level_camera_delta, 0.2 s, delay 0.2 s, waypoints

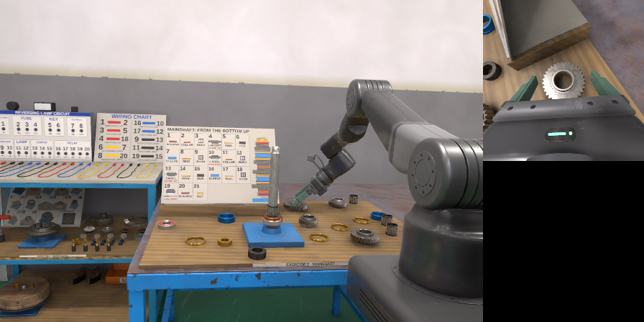R 227 352 1317, -69 70 20, 28 0 96, 107. Base. Camera 403, 1 16 99, 100 -3 0

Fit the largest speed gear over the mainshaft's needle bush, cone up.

R498520500500500500500 B500500500
